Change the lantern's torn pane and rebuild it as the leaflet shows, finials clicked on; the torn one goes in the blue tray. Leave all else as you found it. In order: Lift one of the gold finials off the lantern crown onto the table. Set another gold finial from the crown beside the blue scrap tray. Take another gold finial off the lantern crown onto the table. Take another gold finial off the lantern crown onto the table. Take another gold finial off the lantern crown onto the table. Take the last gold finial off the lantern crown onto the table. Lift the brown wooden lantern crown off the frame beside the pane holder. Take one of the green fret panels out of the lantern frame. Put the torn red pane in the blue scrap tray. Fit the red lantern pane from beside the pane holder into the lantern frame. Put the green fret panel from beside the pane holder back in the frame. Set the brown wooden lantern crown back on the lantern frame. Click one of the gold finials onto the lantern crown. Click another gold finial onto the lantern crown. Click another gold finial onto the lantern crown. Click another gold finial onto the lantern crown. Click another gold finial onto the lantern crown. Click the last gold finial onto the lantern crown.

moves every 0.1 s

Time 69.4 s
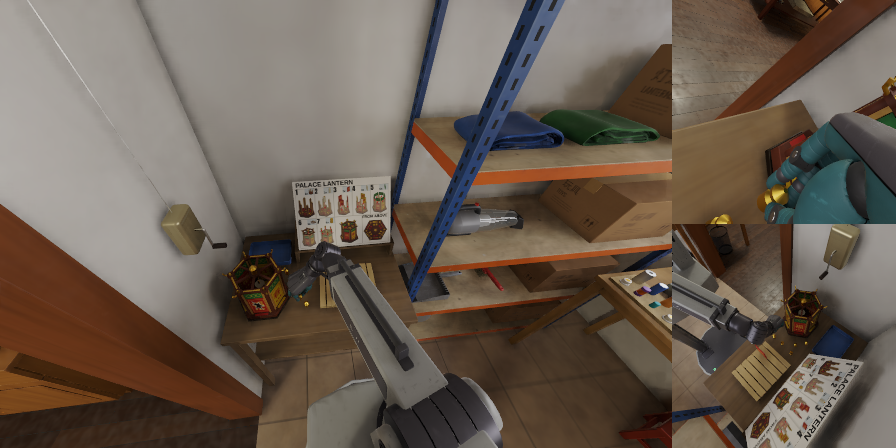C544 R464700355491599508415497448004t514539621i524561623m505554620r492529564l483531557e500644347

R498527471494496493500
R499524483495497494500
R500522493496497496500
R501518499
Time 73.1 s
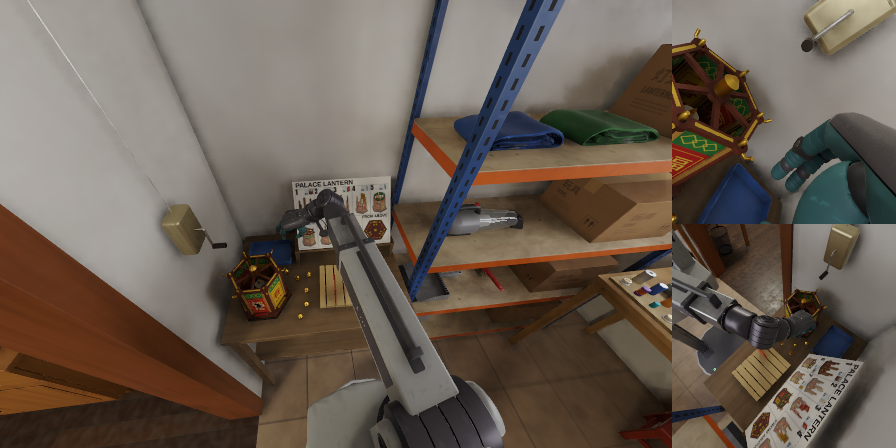C544 R454655393480596521402483489036t515522622i524573623m506573623r492531578l482532570e501612367

R458499463492507496500
R458499463491507495500
R458500464491507494500
R459502465491507493500
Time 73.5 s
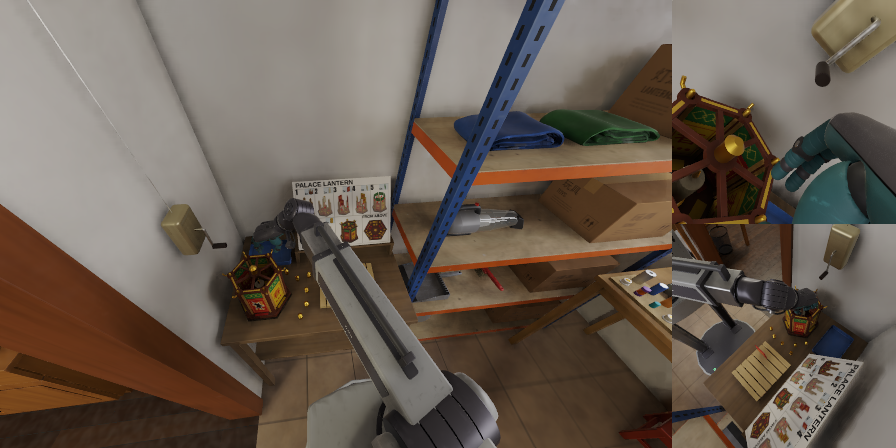C544 R436655376491599511400491501036t515522622i524573623m506573623r492531578l482532570e484610355

R461504467491507493500
R472509476492505494500
R483513486494504496500
R493510494496502498500
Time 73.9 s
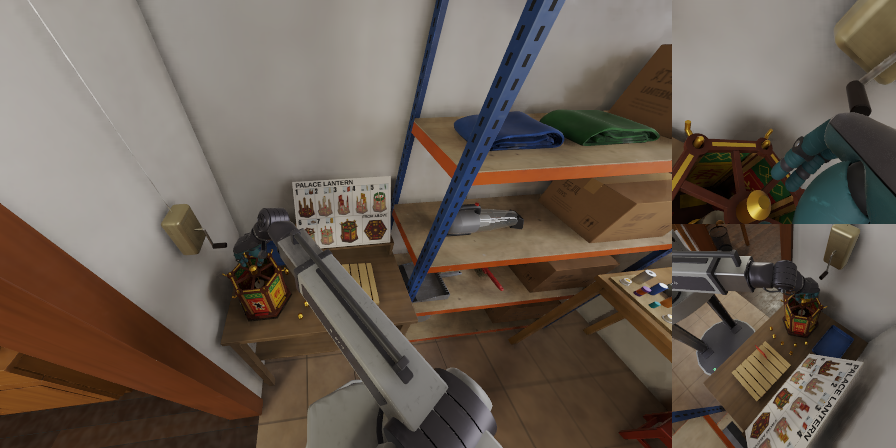C544 R425660367500600501400500509036t515522622i524573623m506573623r492531578l482532570e469610348

hold
hold
hold
R501510502t500505500i500494500m500497500
R501520503t500508500i500491500m500494500
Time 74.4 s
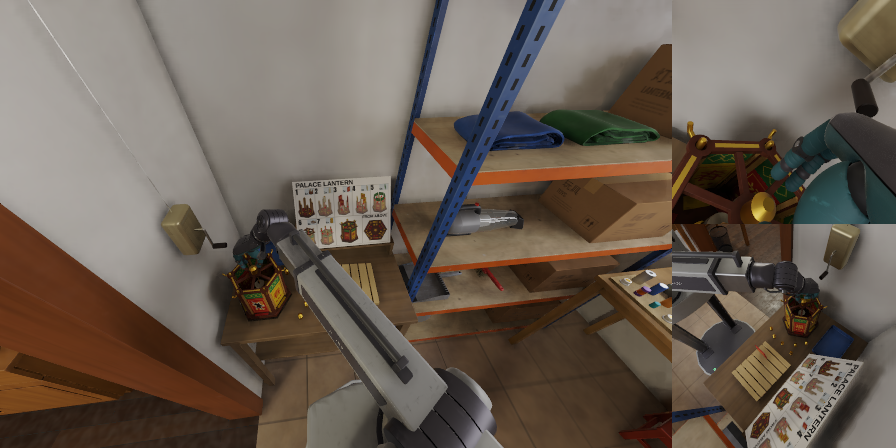C544 R425660366500600500400500509036t515522622i524573623m506572623r492531578l482532570e469612348

R501519503t500511500m500491501
R501513502t500505499i500493499m500496500
R501506501t500505499i500495499m500495500
Rm500498499
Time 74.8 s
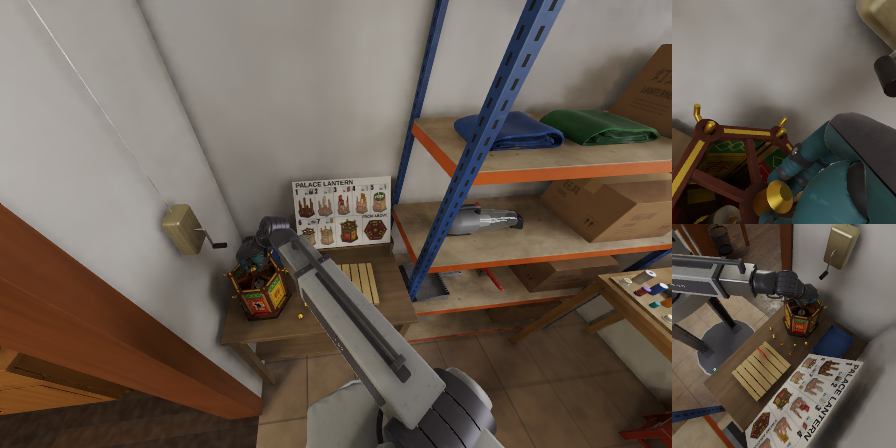C544 R425667367500600500400500509018t515531622i524564623m506564623r492531578l482532570e469617349

Rt501512496i499494499m500494498r500499497l501499498
Rt502519493i498490498m500492497r500499496l501499496
Rt503521491i498488497m500492496r500499496
R501500501t502517494m500495498r500499496l502499496
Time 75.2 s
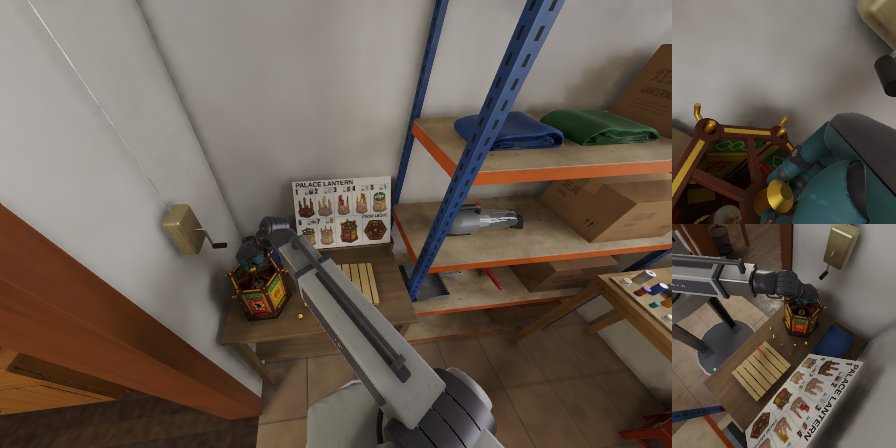C544 R425668367500600500400500509014t515533621i524564623m506559621r492530575l483531567e469617349

Rt502514495i498490498m500497499r500499496l501500496
Rr500499496l501500496
R501498501r500499496l501499496
R501496501m500498499r500499496l501500496
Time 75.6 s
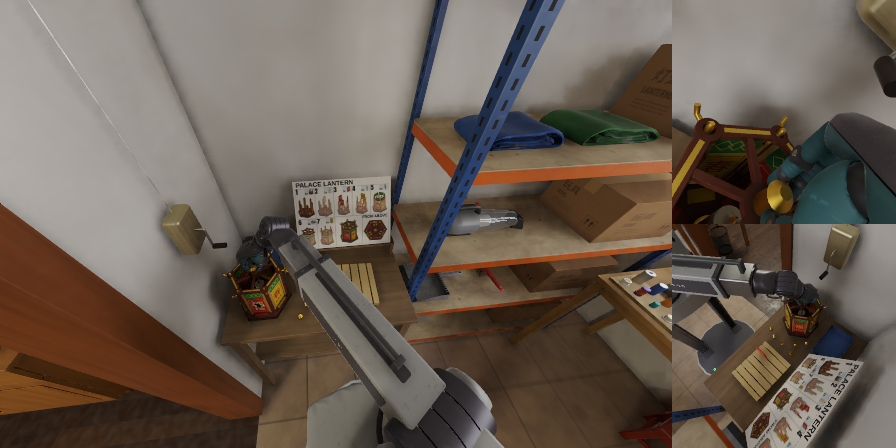C544 R425667367500600500400500509014t515532622i524563623m506559621r492529570l484530561e469617349

R501491501t502513496i499491498r500499496
R501487500i499492498r500499496l500500498
R501483500t502512496m500499500r500500496l500500498
R501481501
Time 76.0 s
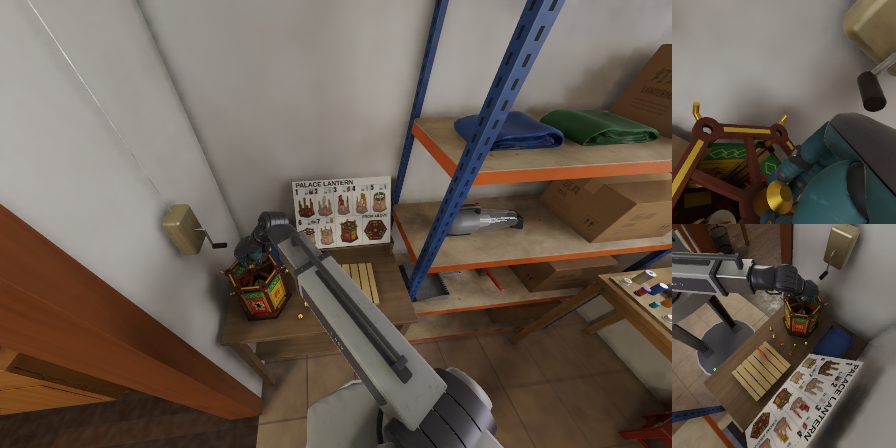C544 R425661367500600500400500509014t515532622i524563623m506560622r492528566l484531557e469613348

R501487501r500500497
R501495501t503513495m500498499r500500497
R501499501t503514495
Ri498492498
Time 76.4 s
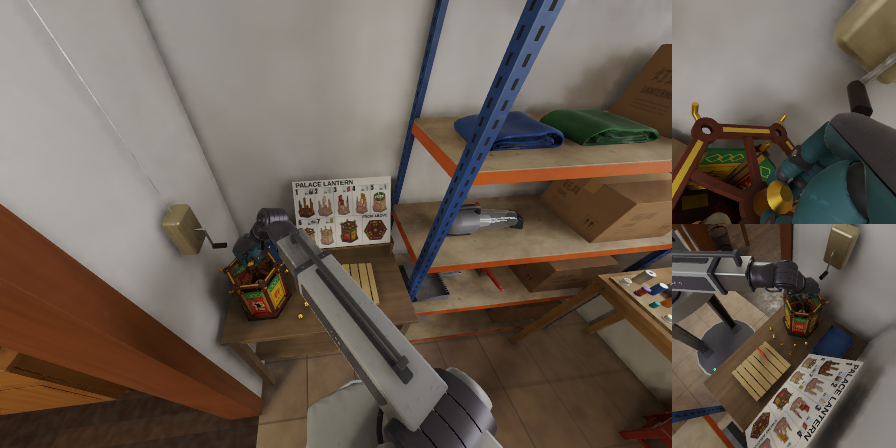C544 R425659367500600500400500509014t515532622i524563623m506559622r492528565l484531556e469610348

R503499502500501500500m500498499r499501498
R513498509500504500500i498491498
R526497516500507500500t503516495i499489498m500496499
R538495524500510500500t503517494i498488497m500496498
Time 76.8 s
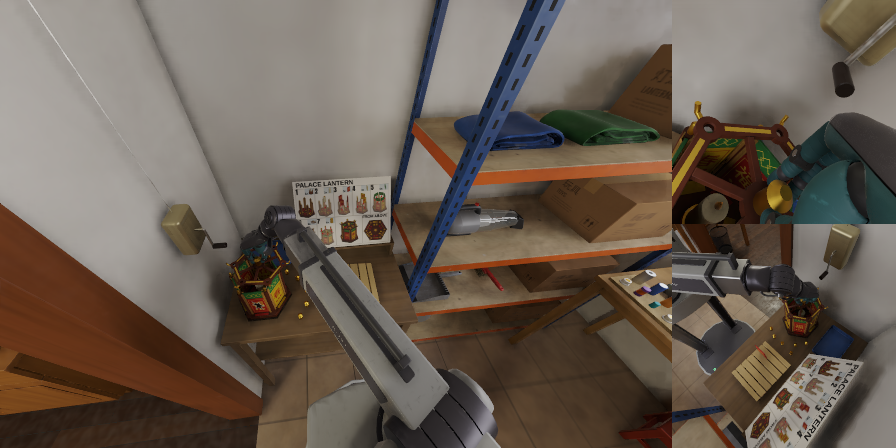C544 R432658371500600500401500516014t515532622i524563623m506559622r492529564l483531556e473610350

R546494528500513500500
R550495528500513500500t503515495i498490498m500497499
R551495525501512499500t503514495m500498499
R554496522501511499500t503515495
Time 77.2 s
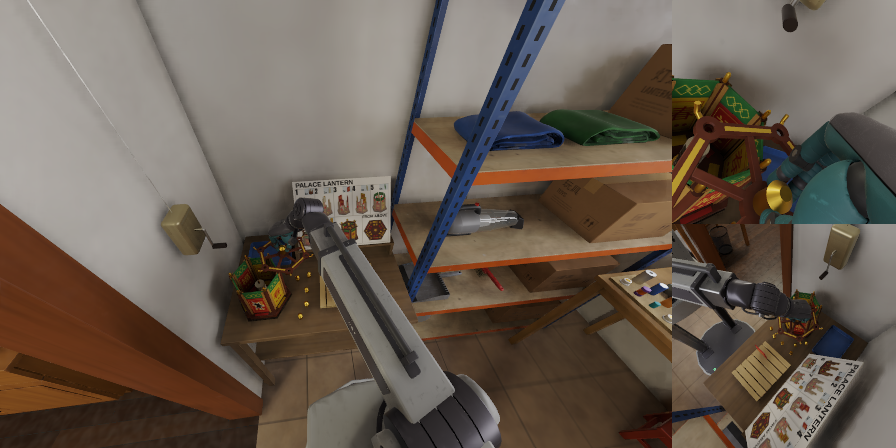C544 R453656382500600501406500534014t515532622i524563623m506559621r492529564l483531556e490608353

R554497518500510499500t503514495i498491498
R555498515500509499500t503513495
R556498513500507499500
R558499511500505499500i499492498m500499500
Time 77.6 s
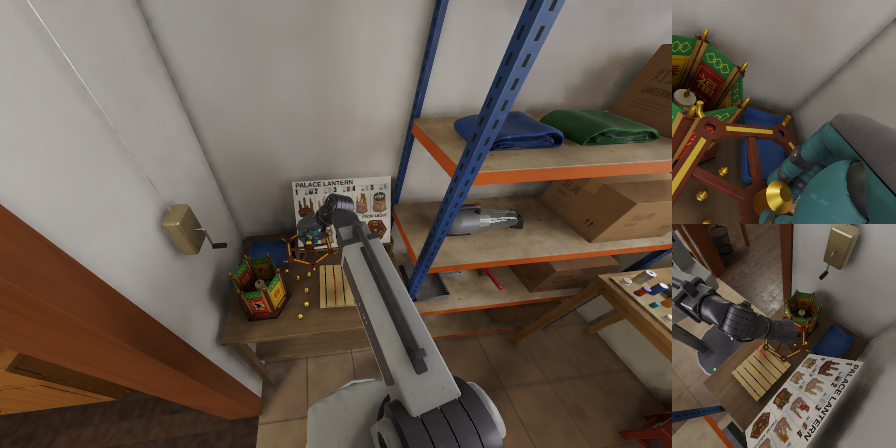C544 R474655388500600501410500544014t515532622i524563623m506559621r492529564l483531556e508608355

R557500509500503499500
R557503508
R557507506500500498500
R555513503500498498500
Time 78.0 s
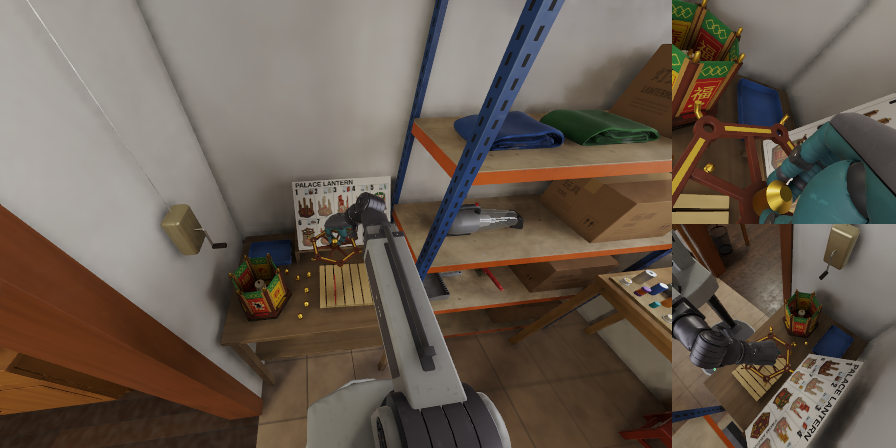C544 R501657391501600501412501547014t516532622i524563623m506559622r492529564l483531556e526609356

R554520500500495499500
R549528497500493499500
R542535494500492498500t502512496
R535542491500491498500
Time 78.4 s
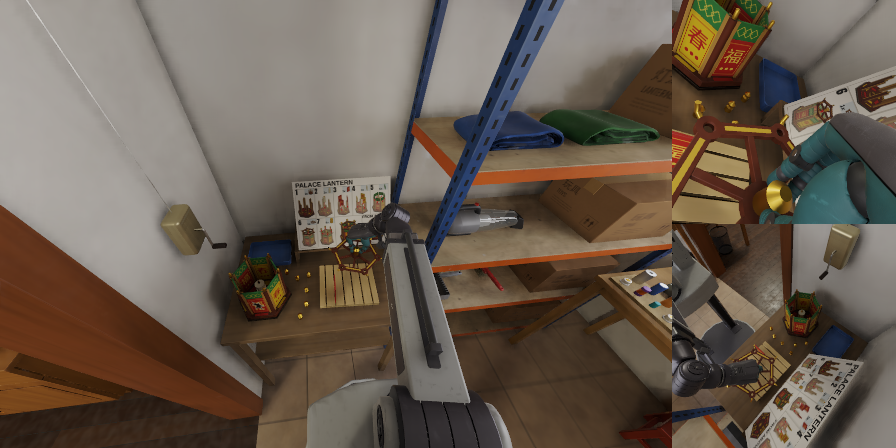C544 R518668389502600501408501539014t515532622i524563623m506559622r492529564l483531556e543618356

R528547488500490499500
R524549487500488499500l500500501
R521549487500487499500
R518547488500488499500
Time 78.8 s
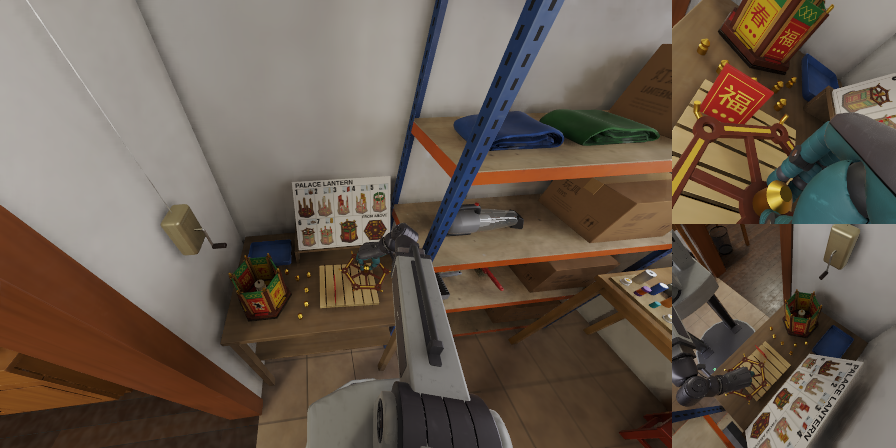C544 R529689383502600502403501522014t515532622i524563623m506559622r492529564l483531556e552634355

R515542491500489499500
R510535495500491499500
R505528498500495499500
R501520500500498499500
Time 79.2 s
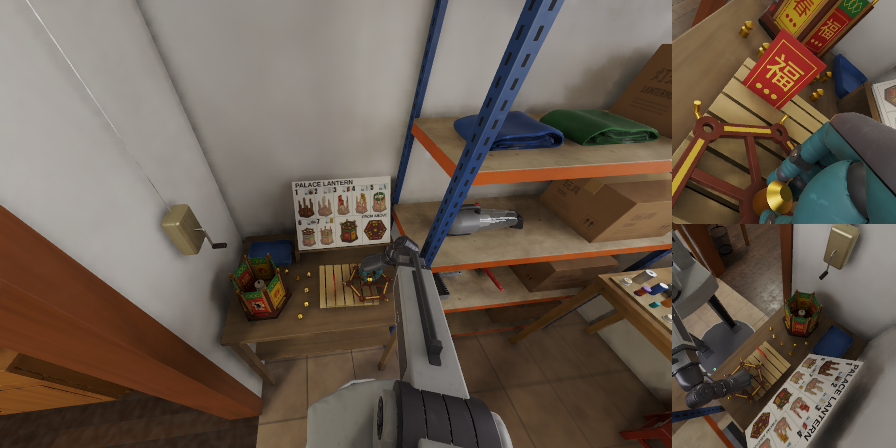C544 R533706380503600503401502510014t515532622i524563623m506559622r492529564l483531556e556647356

R500514501
R500507501
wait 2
Rt502509497i499494499r500500499
Rt501503499i500498500m500499500
R500500501t500499500i500501500m500501500r499500500l499500500
Rr499500500l500500499
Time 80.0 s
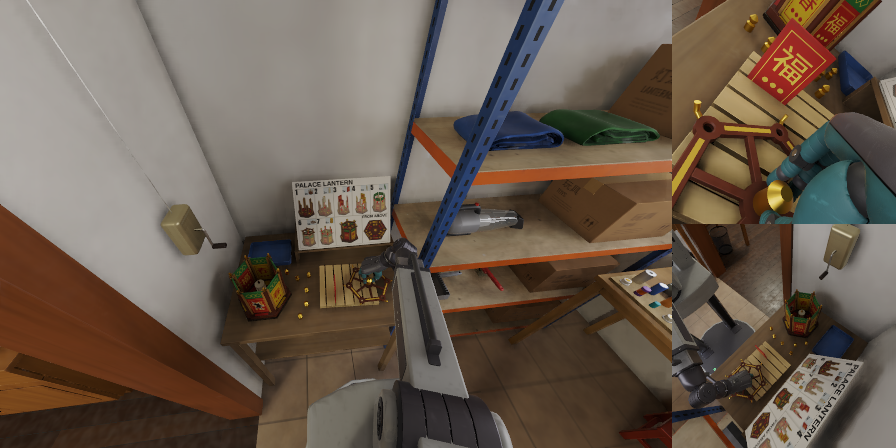C544 R533708380503600503400503509016t515530622i524564623m506560622r491529564l482531556e555650357

R500499501i500501500m500502500r500500499l501500500
R500497501t500499500i500501500r501500500l501500500
R501492500t500497500i500504500m500503500
R501488500t500493500i500508500m500507501r500500503l500500502
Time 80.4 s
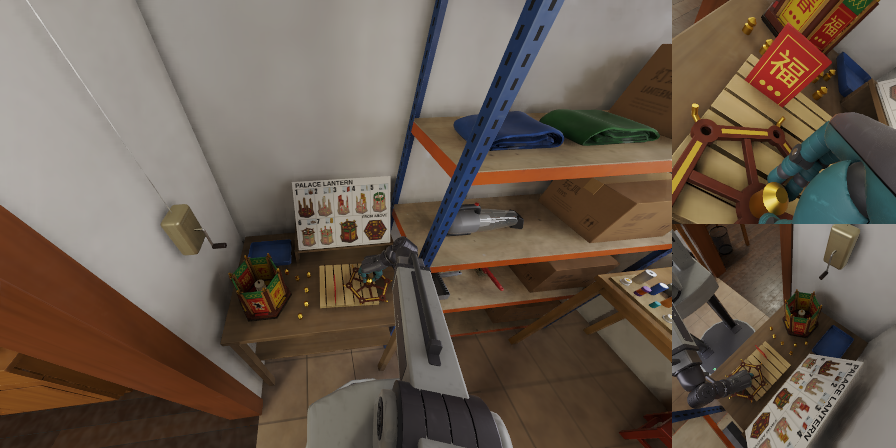C544 R533706380503600503400503510022t515528622i524567624m506563622r492529565l483531556e555648356

R500487500i500507500m500509501l500500509
R500487501r499502509
R500492501t500499500i499500499l500501509
Rr500501504l500501504
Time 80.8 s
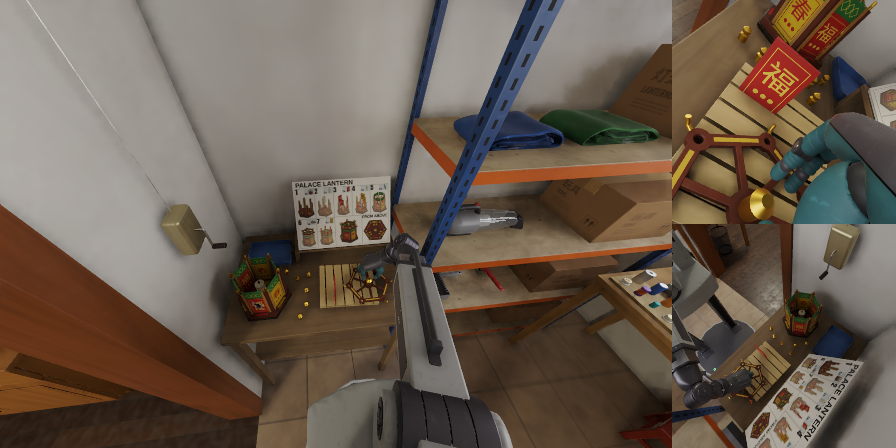C544 R533702380503600503400503510033t515523622i524572623m506571623r492530573l482531565e555644356

Rr500501503l500501502
Rr500501503l500501502
hold
Rr500500502l500501504
hold
R500501500r500500501
hold
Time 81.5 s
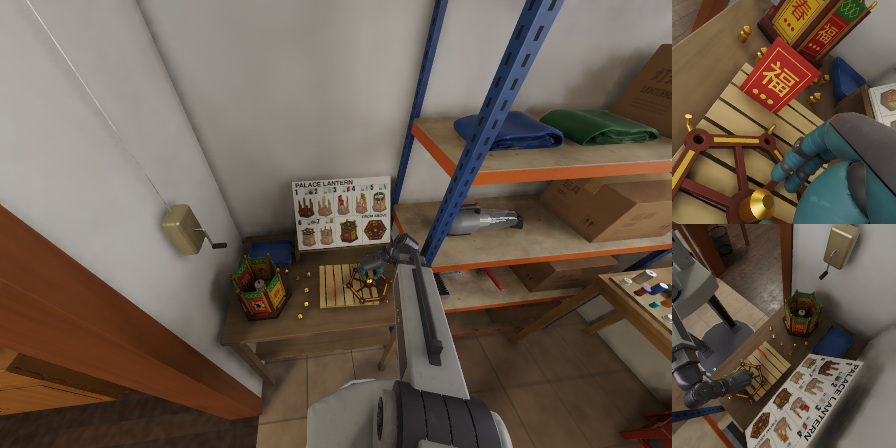C544 R533702380503600503400503510033t515523622i523571623m506571623r492531578l482532570e555644356

hold
hold
R496488503499503500500t500504500i500498500m500496500
R490476507499507500500t500506500i500496500m500495500
R478468512500511501500m500495500
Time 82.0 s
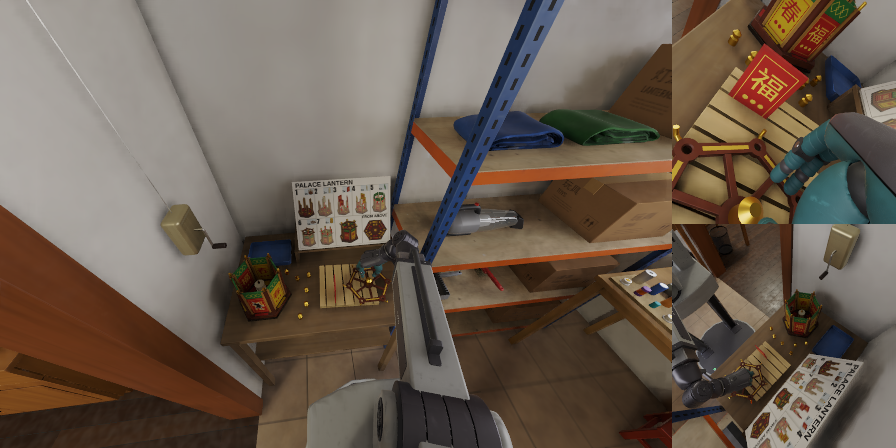C544 R531697381503600502401503514027t515527622i523570623m506568623r492531578l482532570e553640356

R468466516500513501500t500505500i500496500m500495500
R463465519500514501500t500504500i500496500m500497500
R462465520500514501500i500496500
R462466520501514501500t501505498i500498499m500497499r500500499
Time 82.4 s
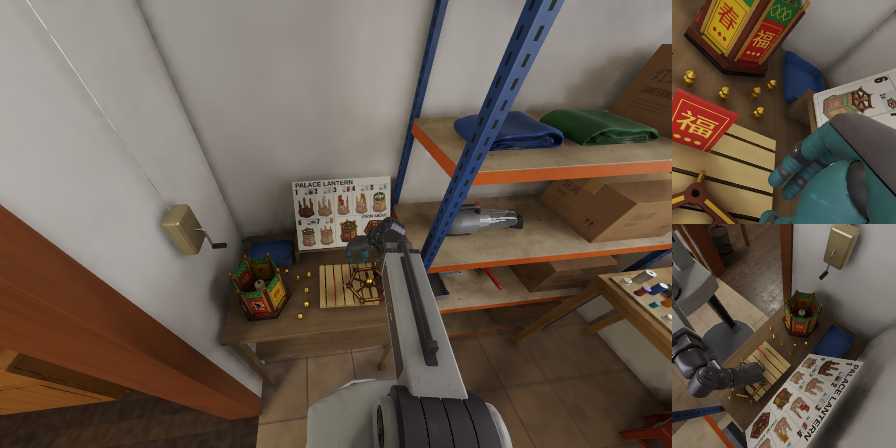C544 R516682389503600501406503533017t515532622i523565623m506563623r492531578l482532570e541628358

R461467519501514501500t500501500i500499500m500499500
R459469517500514501500t500499500i500499500
R457471515500514501500m500501501
R454474511501514502500m500501500
